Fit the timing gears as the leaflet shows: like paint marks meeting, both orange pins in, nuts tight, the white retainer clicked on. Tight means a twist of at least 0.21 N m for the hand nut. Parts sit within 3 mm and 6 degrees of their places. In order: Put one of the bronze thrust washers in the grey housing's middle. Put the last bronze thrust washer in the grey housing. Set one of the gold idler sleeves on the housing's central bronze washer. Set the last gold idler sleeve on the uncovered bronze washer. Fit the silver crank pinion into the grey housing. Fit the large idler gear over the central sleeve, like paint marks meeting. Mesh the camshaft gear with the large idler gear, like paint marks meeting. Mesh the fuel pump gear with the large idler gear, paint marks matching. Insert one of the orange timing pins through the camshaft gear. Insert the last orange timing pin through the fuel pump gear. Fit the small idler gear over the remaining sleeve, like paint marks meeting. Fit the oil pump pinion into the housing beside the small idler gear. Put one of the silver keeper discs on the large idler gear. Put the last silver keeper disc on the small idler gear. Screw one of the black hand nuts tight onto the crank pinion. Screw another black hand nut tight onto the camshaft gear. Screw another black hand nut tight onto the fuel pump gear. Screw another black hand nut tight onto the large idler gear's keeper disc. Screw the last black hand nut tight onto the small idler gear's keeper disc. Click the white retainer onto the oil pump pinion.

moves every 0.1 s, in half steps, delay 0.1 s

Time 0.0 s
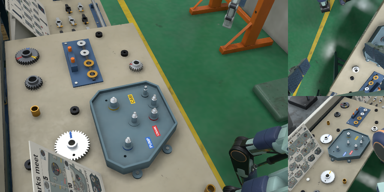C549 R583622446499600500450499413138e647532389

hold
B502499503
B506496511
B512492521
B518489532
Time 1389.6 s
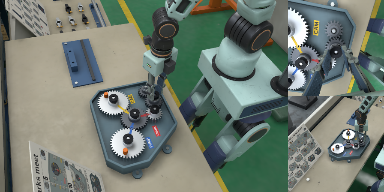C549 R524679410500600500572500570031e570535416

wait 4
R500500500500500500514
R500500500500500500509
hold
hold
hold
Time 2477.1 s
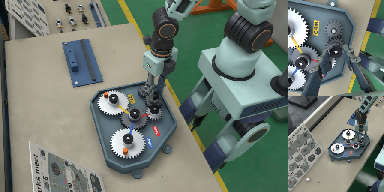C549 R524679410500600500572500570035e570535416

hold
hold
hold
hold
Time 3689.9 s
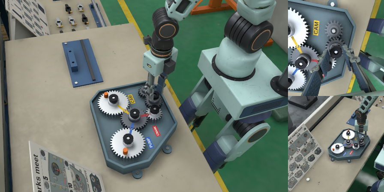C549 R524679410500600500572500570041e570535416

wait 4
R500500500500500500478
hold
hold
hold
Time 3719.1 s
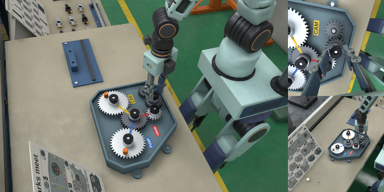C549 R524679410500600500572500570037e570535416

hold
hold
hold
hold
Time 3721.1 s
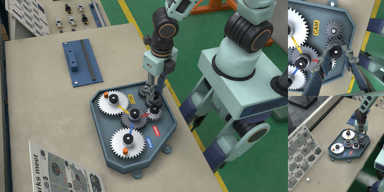C549 R524679410500600500572500570032e570535416

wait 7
R500500500500500500514
R500500500500500500509
hold
hold
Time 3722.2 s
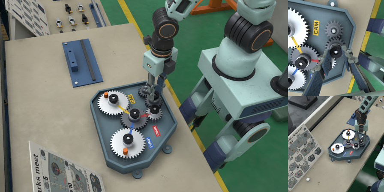C549 R524679410500600500572500570031e570535416

hold
hold
hold
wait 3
R500500500500500500478
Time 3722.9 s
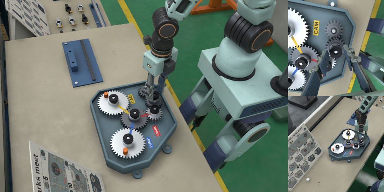C549 R524679410500600500572500570040e570535416

hold
hold
hold
hold
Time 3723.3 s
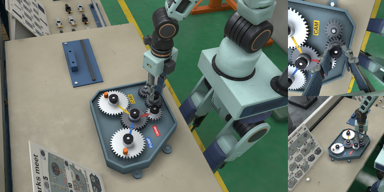C549 R524679410500600500572500570032e570535416

hold
hold
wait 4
R500500500500500500514
R500500500500500500509
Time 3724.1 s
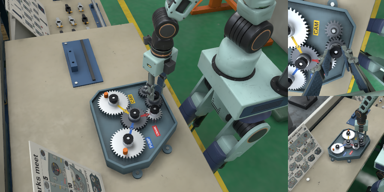C549 R524679410500600500572500570031e570535416

hold
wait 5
R500500500500500500478
hold
hold
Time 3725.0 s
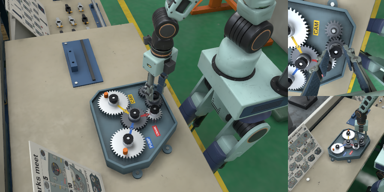C549 R524679410500600500572500570040e570535416

hold
hold
hold
hold
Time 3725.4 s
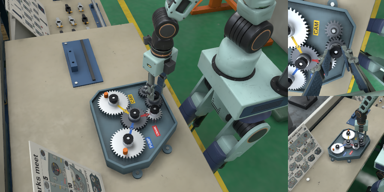C549 R524679410500600500572500570031e570535416

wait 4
R500500500500500500514
R500500500500500500509
hold
hold
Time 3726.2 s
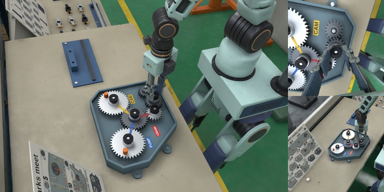C549 R524679410500600500572500570040e570535416

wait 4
R500500500500500500478
hold
hold
hold
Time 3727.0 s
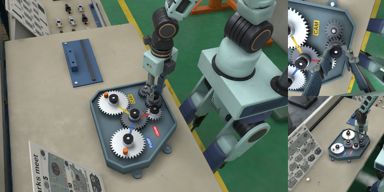C549 R524679410500600500572500570032e570535416

hold
hold
hold
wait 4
R500500500500500500515
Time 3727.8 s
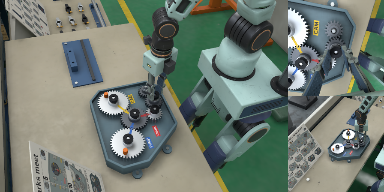C549 R524679410500600500572500570031e570535416

R500500500500500500509
hold
hold
hold
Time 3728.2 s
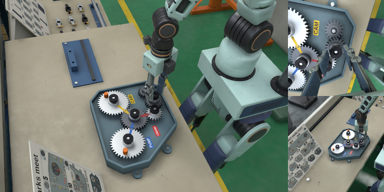C549 R524679410500600500572500570040e570535416

hold
hold
hold
R500500500500500500478
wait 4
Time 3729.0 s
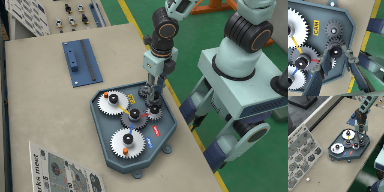C549 R524679410500600500572500570032e570535416

hold
hold
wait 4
R500500500500500500514
R500500500500500500509
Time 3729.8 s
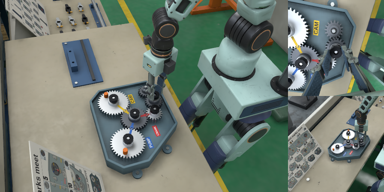C549 R524679410500600500572500570031e570535416

hold
hold
hold
hold
